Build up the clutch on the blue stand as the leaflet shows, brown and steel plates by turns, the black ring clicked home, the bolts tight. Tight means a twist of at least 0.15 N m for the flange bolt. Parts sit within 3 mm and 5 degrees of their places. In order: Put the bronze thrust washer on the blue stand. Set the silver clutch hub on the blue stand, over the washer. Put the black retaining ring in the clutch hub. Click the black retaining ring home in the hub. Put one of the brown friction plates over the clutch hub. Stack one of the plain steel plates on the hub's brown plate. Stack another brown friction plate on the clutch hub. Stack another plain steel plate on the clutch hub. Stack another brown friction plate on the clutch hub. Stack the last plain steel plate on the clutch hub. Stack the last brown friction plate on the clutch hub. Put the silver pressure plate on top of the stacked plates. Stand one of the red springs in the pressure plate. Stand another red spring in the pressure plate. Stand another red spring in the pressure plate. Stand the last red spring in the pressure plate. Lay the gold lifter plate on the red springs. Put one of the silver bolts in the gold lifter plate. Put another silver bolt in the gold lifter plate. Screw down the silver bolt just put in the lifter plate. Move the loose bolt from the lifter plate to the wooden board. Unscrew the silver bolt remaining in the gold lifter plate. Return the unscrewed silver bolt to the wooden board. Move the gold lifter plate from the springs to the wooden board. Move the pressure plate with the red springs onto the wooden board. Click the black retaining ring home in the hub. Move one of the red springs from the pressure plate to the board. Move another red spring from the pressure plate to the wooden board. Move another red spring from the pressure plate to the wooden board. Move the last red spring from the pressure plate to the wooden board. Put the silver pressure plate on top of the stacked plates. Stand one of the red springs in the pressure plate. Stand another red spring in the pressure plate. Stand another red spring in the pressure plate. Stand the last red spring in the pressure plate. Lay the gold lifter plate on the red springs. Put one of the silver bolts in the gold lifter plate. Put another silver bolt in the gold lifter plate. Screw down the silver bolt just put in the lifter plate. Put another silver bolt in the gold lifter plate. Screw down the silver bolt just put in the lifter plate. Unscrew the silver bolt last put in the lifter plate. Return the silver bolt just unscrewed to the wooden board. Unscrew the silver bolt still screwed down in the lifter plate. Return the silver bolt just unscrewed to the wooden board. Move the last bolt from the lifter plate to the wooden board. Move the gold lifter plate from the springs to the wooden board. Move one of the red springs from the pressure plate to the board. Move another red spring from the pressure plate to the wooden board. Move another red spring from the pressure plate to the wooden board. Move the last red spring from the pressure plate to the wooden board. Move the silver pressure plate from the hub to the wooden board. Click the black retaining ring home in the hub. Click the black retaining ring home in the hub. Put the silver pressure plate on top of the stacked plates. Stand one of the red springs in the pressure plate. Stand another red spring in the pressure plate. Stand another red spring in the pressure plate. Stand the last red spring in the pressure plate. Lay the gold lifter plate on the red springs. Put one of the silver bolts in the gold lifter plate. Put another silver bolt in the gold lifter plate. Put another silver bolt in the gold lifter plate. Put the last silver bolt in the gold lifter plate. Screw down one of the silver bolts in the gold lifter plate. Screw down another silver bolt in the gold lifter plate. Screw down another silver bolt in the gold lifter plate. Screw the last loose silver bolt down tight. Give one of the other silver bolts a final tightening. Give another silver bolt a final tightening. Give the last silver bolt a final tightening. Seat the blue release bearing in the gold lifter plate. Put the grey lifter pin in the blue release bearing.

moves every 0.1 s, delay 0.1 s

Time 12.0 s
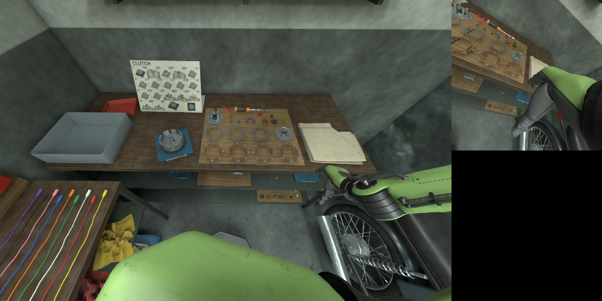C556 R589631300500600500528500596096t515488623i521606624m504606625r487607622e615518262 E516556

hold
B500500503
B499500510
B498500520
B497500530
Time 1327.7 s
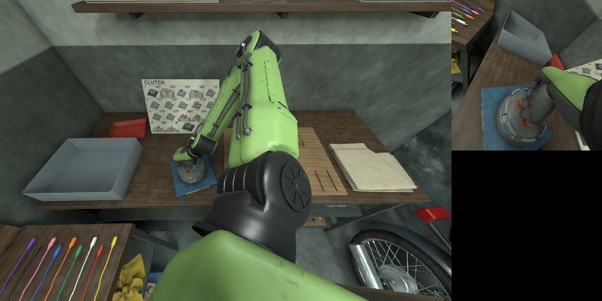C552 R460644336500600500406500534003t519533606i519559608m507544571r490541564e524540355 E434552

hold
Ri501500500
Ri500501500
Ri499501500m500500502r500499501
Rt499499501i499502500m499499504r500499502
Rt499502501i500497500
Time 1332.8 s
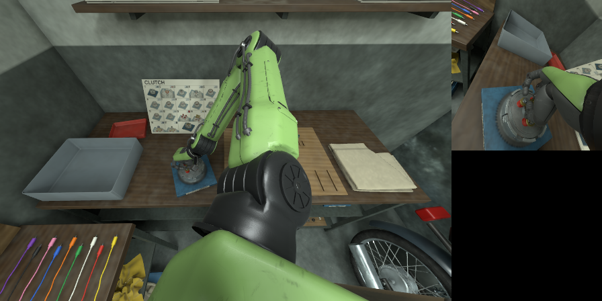C552 R460644336500600500406500534001t510535606i527558608m506544576r490541567e524540355 E434552

Rt506499500i494500500
Rt503503499i498496499
Rt500506498i500492498
Rt500507498i501492498
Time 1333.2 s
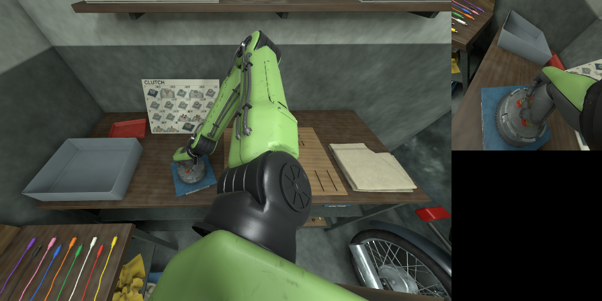C552 R460644336500600500406500534003t519533606i518559608m506544576r490541567e524540355 E434552

Rt499505499
Rt498505498
Rt498506498i502494498
Rt497506498
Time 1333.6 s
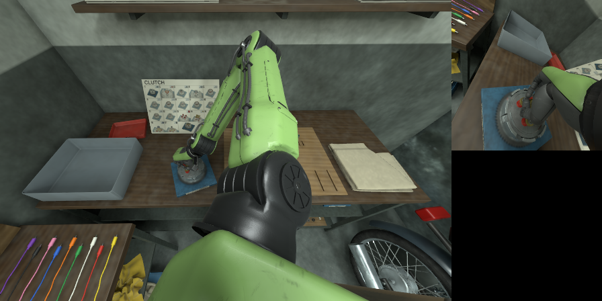C552 R460644336500600500406500534000t518535607i519556608m506544576r490541567e524540355 E434552

Ri503494498
Rt497507497
Rt498507497i502494497
Rt499507497i500494497
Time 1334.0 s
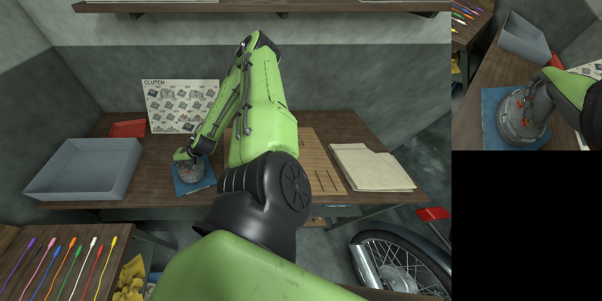C552 R460644336500600500406500534000t513536607i523554608m506544576r490541567e524540355 E434552

hold
Rt497500500i503501500
Rt496498500i504503500
Ri503504500
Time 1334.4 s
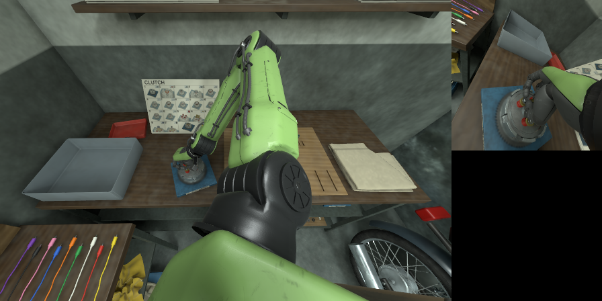C552 R460644336500600500406500534000t511537606i525554608m506544576r490541567e524540355 E434552

Rt501497500i499505500
Rt505497500i494504500
Rt508497500i491503500
Rt508498500i493501500
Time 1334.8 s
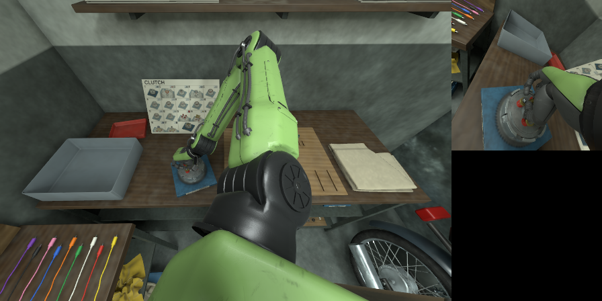C552 R460644336500600500406500534003t513534606i524560608m506544576r490541567e524540355 E434552

Rt505501499i497497499
Rt502504499i500494499
Rt500507498i501492498
Rt499506499i501493499
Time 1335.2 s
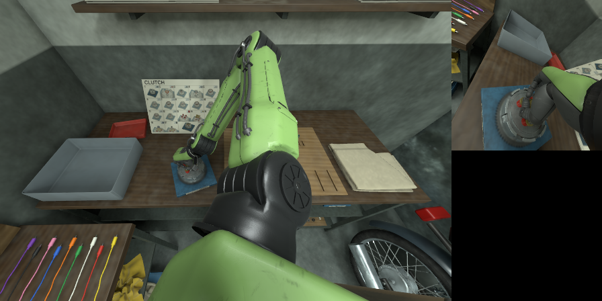C552 R460644336500600500406500534001t519535606i519556607m506544576r490541567e524540355 E434552

Rt498505498
hold
Rt497506497i502494497
hold
Rt497507498i503494497
Rt498507498
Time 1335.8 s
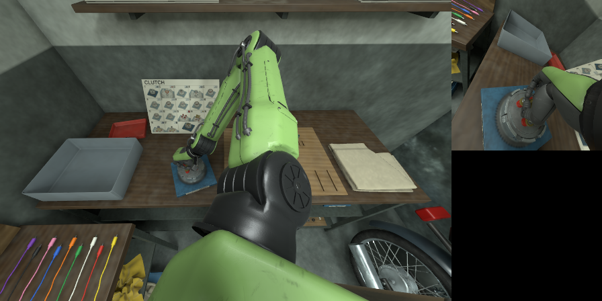C552 R460644336500600500406500534000t516535607i521555608m506544576r490541567e524540355 E434552

Rt498508498i501494497
Ri500494497
Rt497501499i502499499
Rt495498499i503502500
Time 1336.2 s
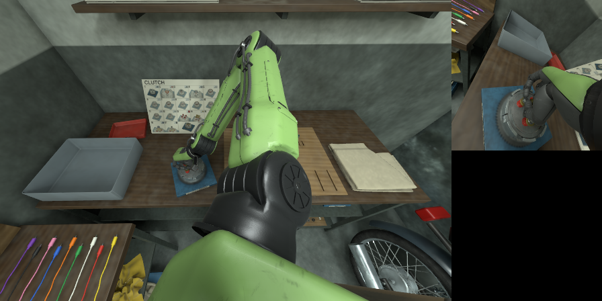C552 R460644336500600500406500534000t513537607i525554608m506544576r490541567e524540355 E434552

Ri503504500
Rt499497499i500505500
Rt504497500i496505500
Rt508497500i492504500
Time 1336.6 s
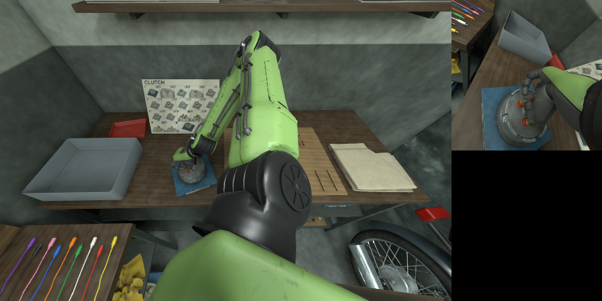C552 R460644336500600500406500534000t510535606i528557608m506544576r490541567e524540355 E434552

Rt509498500i492502500
Rt505500500i495499500
Rt502503499i498495499
Rt501506499i501492499
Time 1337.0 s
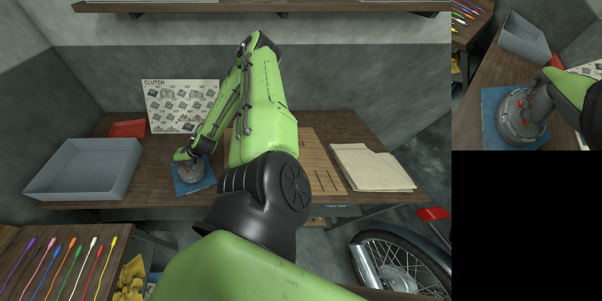C552 R460644336500600500406500534004t518533606i519560608m506544576r490541567e524540355 E434552

Rt499506499i501492498
hold
Rt498505498
Rt498506498i502494498
Rt498506497
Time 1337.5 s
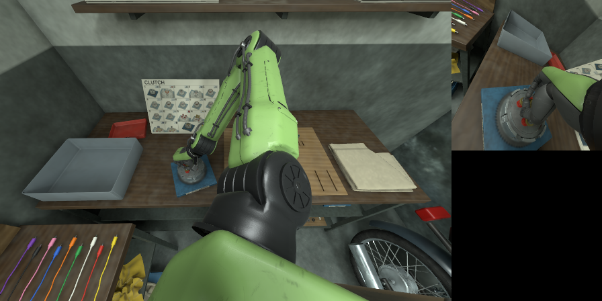C552 R460644336500600500406500534000t518535607i519556608m506544576r490541567e524540355 E434552

Rt497506497i503494497
Rt497507497
Ri502493497
Rt499507497
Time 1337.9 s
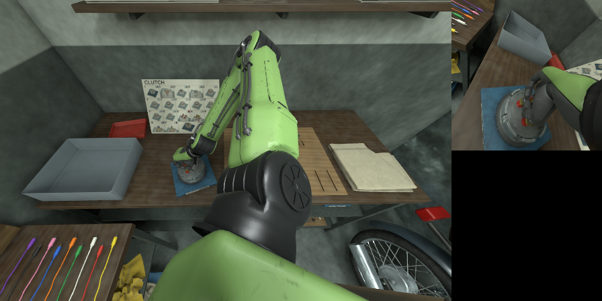C552 R460644336500600500406500534000t514535607i522555608m506544576r490541567e524540355 E434552

Rt497502500i502498500
Rt496500500i503501500
Rt495498500i503503500
Rt498497500i502504500
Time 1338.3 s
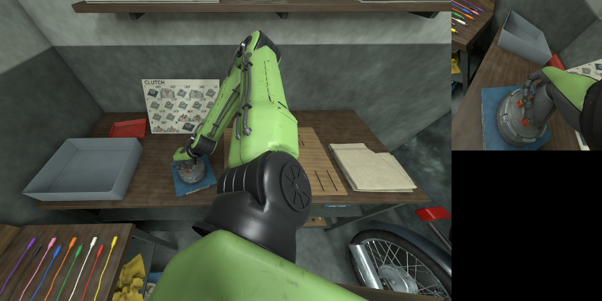C552 R460644336500600500406500534000t511537607i526553608m506544576r490541567e524540355 E434552

Rt502497500i498505500
Rt506497500i493505500
Rt508497500i491503500
Rt507499499i494500499
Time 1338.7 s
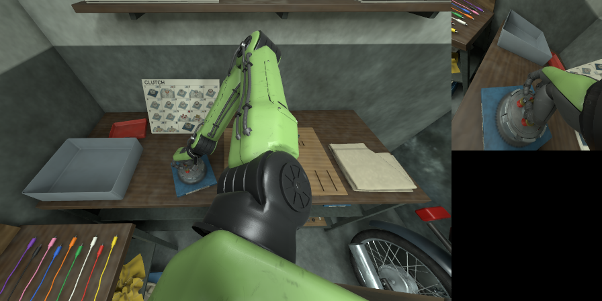C552 R460644336500600500406500534003t512534607i525559608m506544576r490541567e524540355 E434552

Rt504502499i498496499
Rt501505498i500493498
Rt500507498i501492498
Rt499505499
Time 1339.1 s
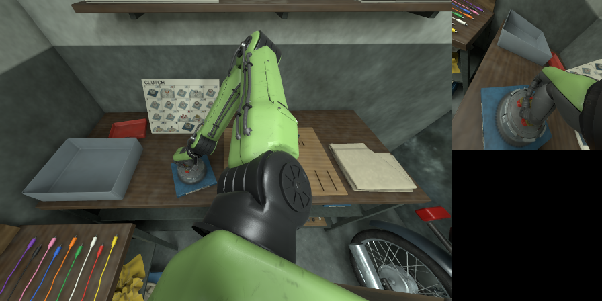C552 R460644336500600500406500534001t519534606i519557607m506544576r490541567e524540355 E434552

hold
Rt498506498i501494498
Rt497506498i502494498
hold
Rt497507497i502494497
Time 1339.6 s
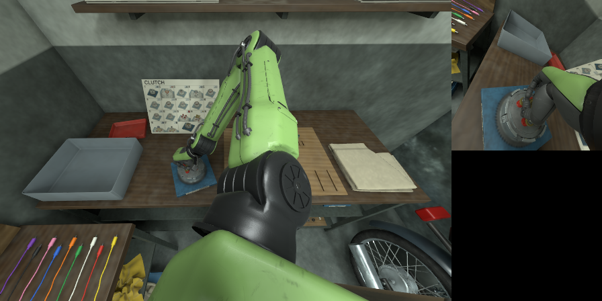C552 R460644336500600500406500534000t516535607i520556608m506544576r490541567e524540355 E434552

Rt498507497i502494497
Rt498508497i501493497
Ri500493497
Rt496501500i502500500
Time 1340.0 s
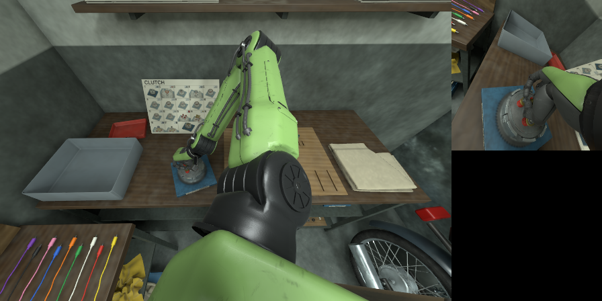C552 R460644336500600500406500534000t513536607i524554608m506544576r490541567e524540355 E434552

Rt495499499i504502499
Rt496498499i503503499
Rt500497499i500505500
Rt504496500i495505500
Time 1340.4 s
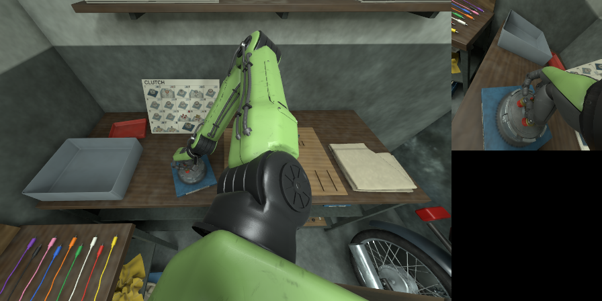C552 R460644336500600500406500534000t510536606i528556607m506544576r490541567e524540355 E434552

Rt509497500i492504500
Rt508498500i492501500
Rt505501500i496498500
Rt502504499i499494499
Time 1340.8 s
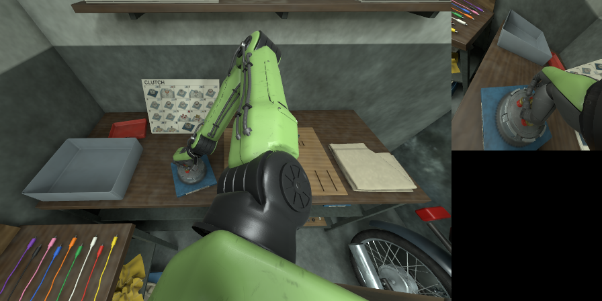C552 R460644336500600500406500534004t518533606i519560608m506544576r490541567e524540355 E434552

Rt501507498i501492498
Rt499506498i501493498
hold
Rt498505498
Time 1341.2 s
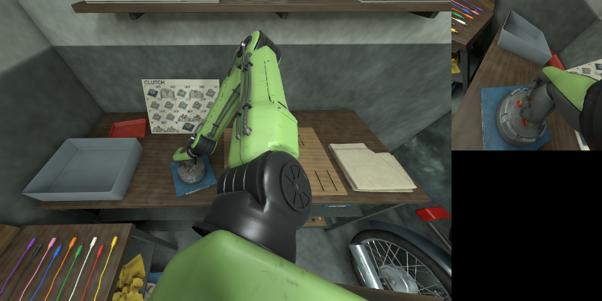C552 R460644336500600500406500534000t518535606i519556608m506544576r490541567e524540355 E434552

Rt498506498i502494498
Rt497506498
Ri503494498
Rt498507497i502494497
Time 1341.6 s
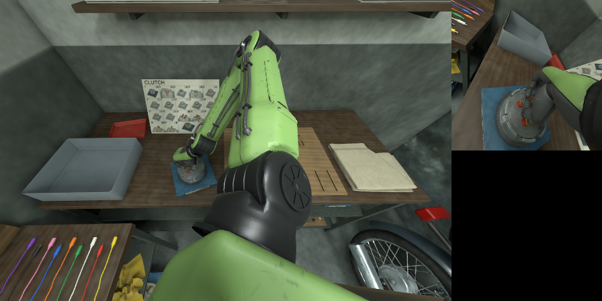C552 R460644336500600500406500534000t515535607i521556608m506544576r490541567e524540355 E434552

Rt499507498i502494498
Rt499507498i500494498
Rt497501500i502499500
Rt496499500i503502500
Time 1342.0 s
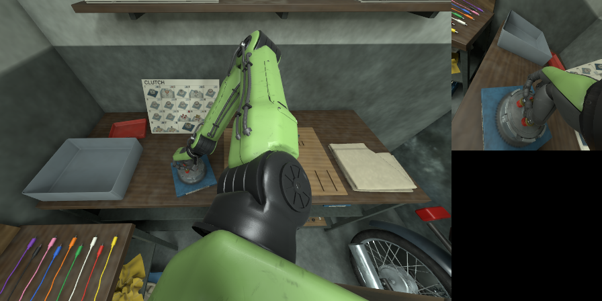C552 R460644336500600500406500534000t512537607i525554608m506544576r490541567e524540355 E434552

Rt495498499i503503500
Rt499497499i502504500
Rt503497500i497504500
Rt507497500i493504500
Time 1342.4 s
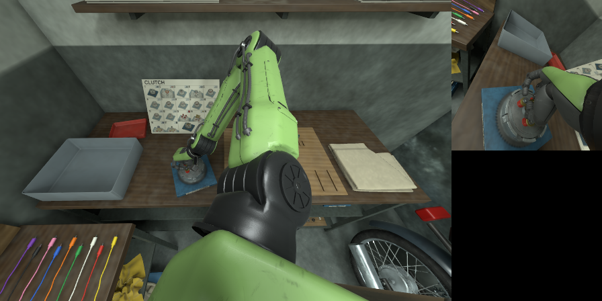C552 R460644336500600500406500534000t509535606i527557608m506544576r490541567e524540355 E434552

Rt509498500i491503500
Ri494500499
Rt503502499i498496499
Rt501505499i501492498
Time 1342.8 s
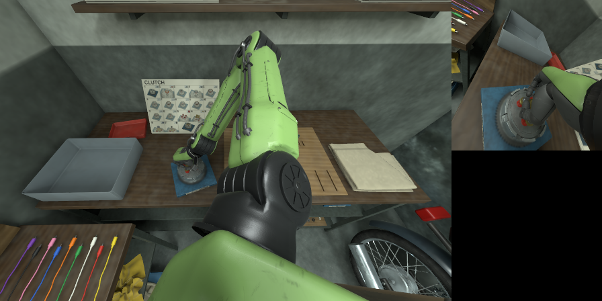C552 R460644336500600500406500534004t519533606i518560608m506544576r490541567e524540355 E434552

Rt500507498i501492498
Rt499505499
hold
Rt498505498i501494498
Rt498506498i502494498
Rt497506498
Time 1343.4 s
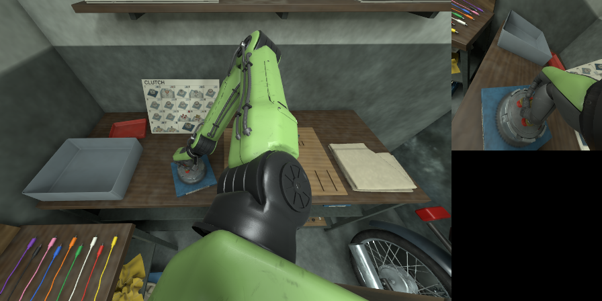C552 R460644336500600500406500534000t518535607i519556608m506544576r490541567e524540355 E434552

Ri503494497
Rt498507497
hold
Ri500494497
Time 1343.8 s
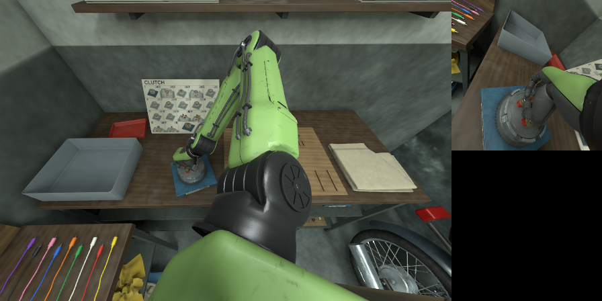C552 R460644336500600500406500534000t515535607i522555608m506544576r490541567e524540355 E434552

Rt497499500i502501500
Rt496498500i503503500
Ri502504500
Rt501497500i499504500
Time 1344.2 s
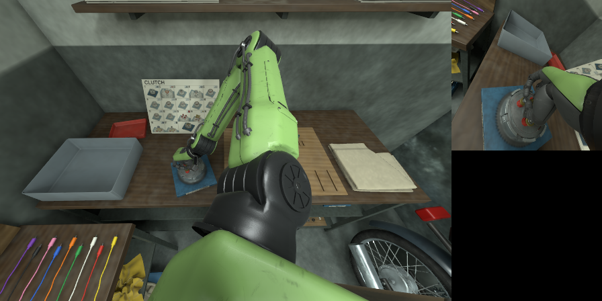C552 R460644336500600500406500534000t512536607i525555608m506544576r490541567e524540355 E434552

Rt505497500i495503500
Rt508498500i493502500
hold
Rt503502499i497497499
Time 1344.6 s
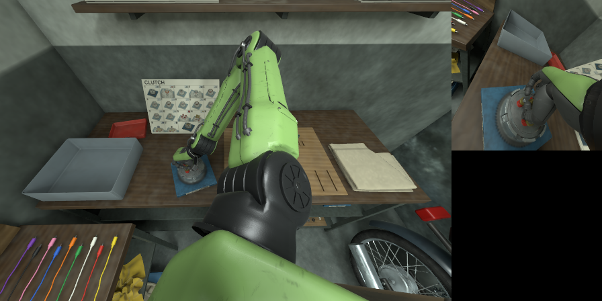C552 R460644336500600500406500534004t515533607i521560608m506544576r490541567e524540355 E434552

Rt501505498i500494498
Rt501507498i501492498
Rt499505499
Ri501494499
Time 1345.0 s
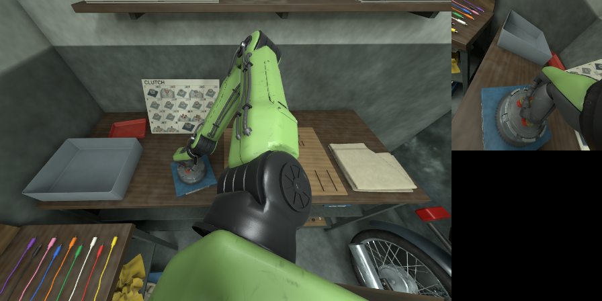C552 R460644336500600500406500534000t519535606i519556607m506544576r490541567e524540355 E434552

Rt499505498
Ri501495498
Rt499505497
Ri501495497
hold
Rt499506498
hold
Rt499500500i501501500
Rt499498499i502504500
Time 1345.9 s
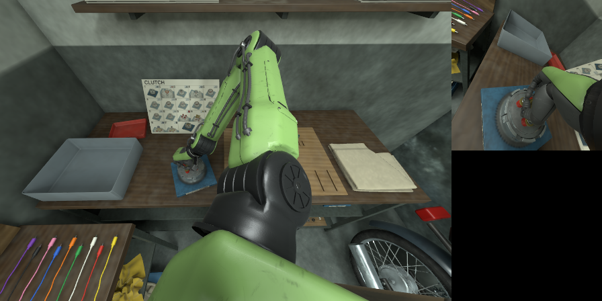C552 R460644336500600500406500534000t517535607i519556608m506544576r490541567e524540355 E434552

Ri501505500
hold
Rt502498500i499502500
Rt503499500i498501500
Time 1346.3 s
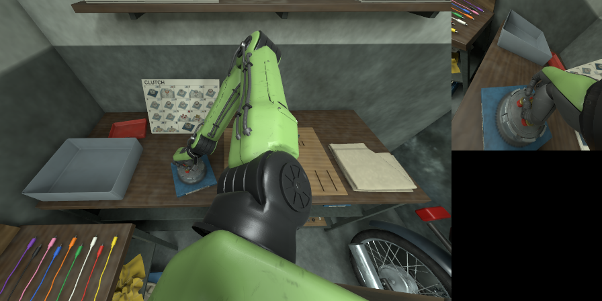C552 R460644336500600500406500534004t516533606i521560608m506544576r490541567e524540355 E434552

Ri498500500
Rt501501500i498498500
Rt501504500i500494499
Rt500506499i501492498
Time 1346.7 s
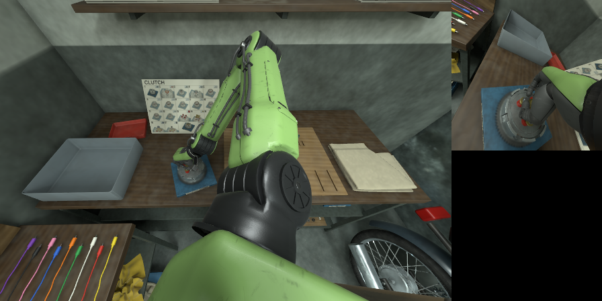C552 R460644336500600500406500534005t519532606i518561608m506544576r490541567e524540355 E434552

Rt499506499i501492498
hold
Rt499505498
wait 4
Rt499505497
hold
Rt500505498
Rt500502499i501498499
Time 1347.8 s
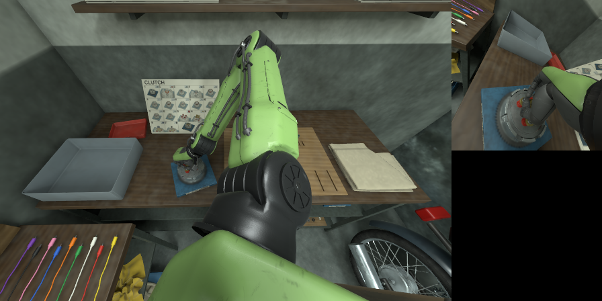C552 R460644336500600500406500534000t518535606i519556608m506544576r490541567e524540355 E434552

Rt499499499i501503499
Rt499497500i501505500
hold
Rt500498500
hold
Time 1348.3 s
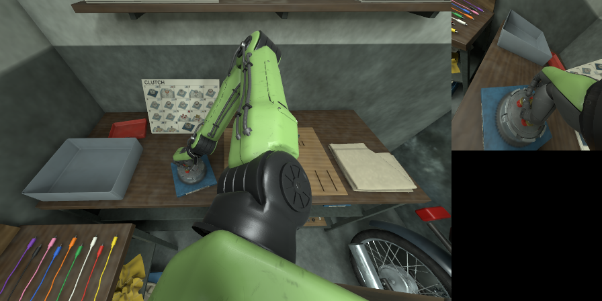C552 R460644336500600500406500534005t517532606i520561608m506544576r490541567e524540355 E434552

Rt501500500i499500500
Rt500500501i499500500
Rt500499500i499501500m500500499r500500499
Rt500499500i499502500r500499499
hold
R500500500499502501500t500497500i499503500
R500501500497505502500
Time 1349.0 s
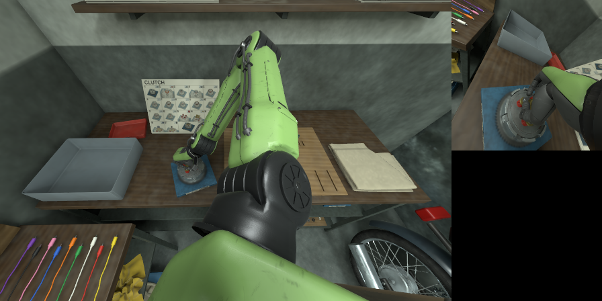C552 R460644336500600500406500534007t517531606i518563608m506544575r490540566e524540355 E434552

R500501500496506502500
R500501500495507501500i500501500
R500501500495507501500
R501501500496506502500
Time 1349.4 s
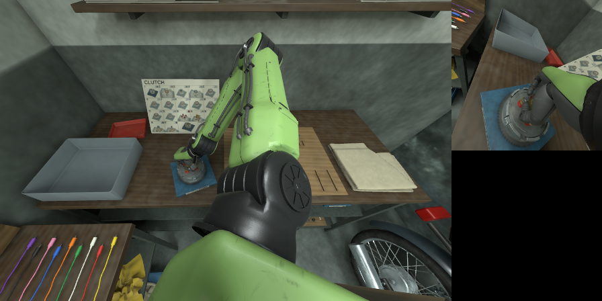C552 R460644336498600494410501543010t517529606i518565608m506544575r490540566e525541355 E434552

R501501500496506502500
R501501500496506502500
R500501500497505501500
hold
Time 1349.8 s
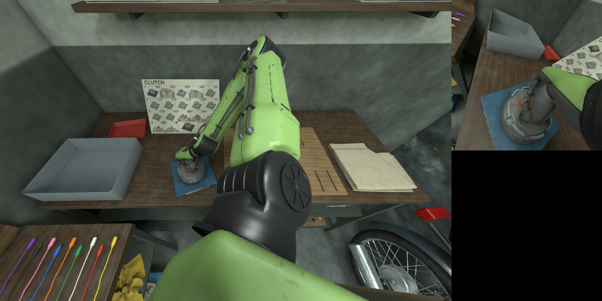C552 R460645336494599488414501551011t517529606i518565608m506544575r490540566e527543355 E434552

hold
hold
Rt500501500i500498499
Rt500505500i500495500
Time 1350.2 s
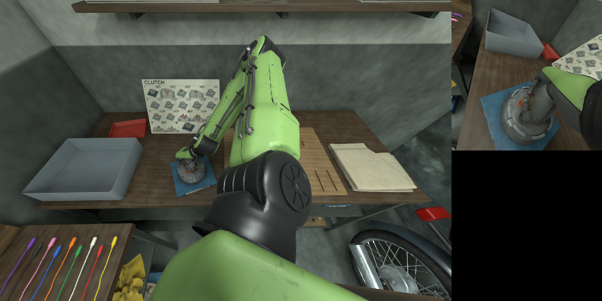C552 R460645336494599487415501552011t517529606i518565608m506544575r490540566e527543355 E434552

hold
Ri501495500
Rt500502500i501495500
Ri501495500
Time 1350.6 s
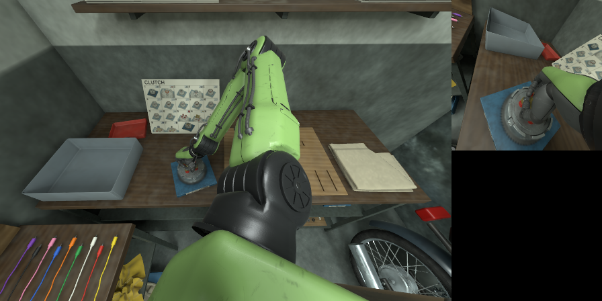C552 R460645336494599487415501552003t517533606i518560608m506544575r490540566e527543355 E434552

Rt500496500i500495500
Rt500499500i500499499m500500499
Rt500503498i500497497m500500497r500500498
Rt501505498i501497497r500500497
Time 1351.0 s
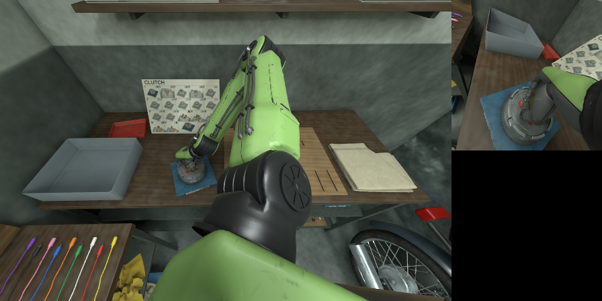C552 R460645336494599487415501552003t517532606i519557608m506544574r490540566e527543355 E434552

Rm500500497r500500497
Rt500504499i501495498m500500497r500500497
Rt500504498m500500497r500500497
Rm500500497r500500497
